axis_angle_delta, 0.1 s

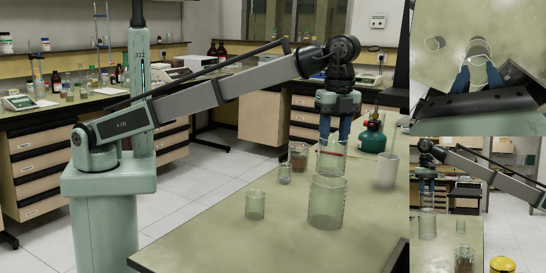R 628 661 233, 0 0 -100, 0 100 0, 39. Camera 1501 232 521, -95 12 -29, 12 99 0

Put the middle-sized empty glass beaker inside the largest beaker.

position: 0.0 0.0 -0.4; rotation: 0.84 0.34 0.42 0.1; gripper: 4.4
